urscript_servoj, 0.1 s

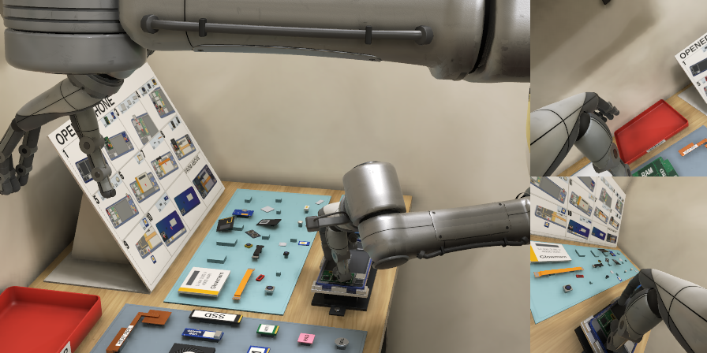R joints -14 19 -28 113 -35 -93 91, 389 -354 43, 6 -13 -99, 43 -89 14, 16, tips 16 28 122, 18 74 124, 7 47 80, -11 44 71. L joints 89 32 -83 85 -123 70 -101, 673 -26 310, 0 0 -100, -100 0 0, 104, tips 9 10 133, 25 -112 135, 6 -113 135, -11 -113 131. Torso joints 882. Base. Camera 195 876 736, 22 -89 -39, -97 -23 -2
servoj([-0.2461, 0.3374, -0.4945, 1.9680, -0.6076, -1.6214, 1.5894]) # right
rq_move(215) # right
set_thumb([0.016, 0.028, 0.122]) # right
set_index([0.018, 0.074, 0.124]) # right
set_middle([0.007, 0.047, 0.080]) # right
set_ring([-0.011, 0.044, 0.071]) # right
servoj([1.5511, 0.5561, -1.4481, 1.4798, -2.1425, 1.2280, -1.7543]) # left
rq_move(0) # left
set_thumb([0.009, 0.010, 0.133]) # left
set_index([0.025, -0.112, 0.135]) # left
set_middle([0.006, -0.113, 0.135]) # left
set_ring([-0.011, -0.113, 0.131]) # left
set_torso([0.882])
set_base([0.000, 0.000, 0.0000])

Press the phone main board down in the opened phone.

servoj([-0.2499, 0.3341, -0.4930, 1.9378, -0.6077, -1.5921, 1.6095]) # right
rq_move(214) # right
set_middle([0.007, 0.047, 0.079]) # right
servoj([1.5509, 0.5544, -1.4481, 1.4766, -2.1420, 1.2276, -1.7559]) # left
set_base([0.000, 0.000, 0.0001])
